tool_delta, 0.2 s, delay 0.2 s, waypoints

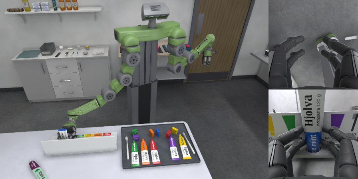R -448 920 824, 10 0 -99, -99 0 -10, 36, tips 18 -26 146, 18 26 146, -18 24 146, -18 -25 146. L 695 818 1703, 0 100 0, -10 0 -99, 40, tips 18 28 147, 18 -28 147, -18 -28 146, -18 28 147. Base. Camera 1005, -1 55 84, 100 1 0

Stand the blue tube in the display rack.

R500500500500500500506t500497500i500504500m500504500r500497500 L500500500500500501501t500500500i500500500m500500500r500500500 B500500500
